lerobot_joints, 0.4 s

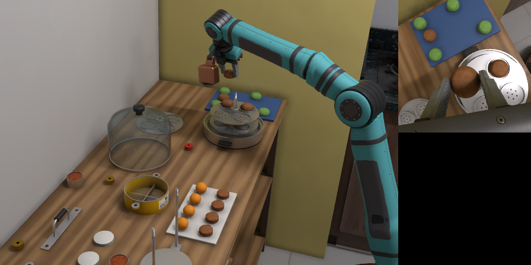R joints 39 17 66 -24 92 -100, 613 -556 232, -21 -36 -91, -87 50 0, 45. Camera 660 1252 1019, 3 -86 -50, -100 -5 3
{"j1.pos": 38.5, "j2.pos": 17.4, "j3.pos": 66.1, "j4.pos": -24.0, "j5.pos": 92.2, "j6.pos": -100.3, "grip.pos": 41}

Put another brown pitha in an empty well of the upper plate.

{"j1.pos": 32.6, "j2.pos": 13.3, "j3.pos": 77.6, "j4.pos": -24.0, "j5.pos": 88.0, "j6.pos": -91.9, "grip.pos": 40}
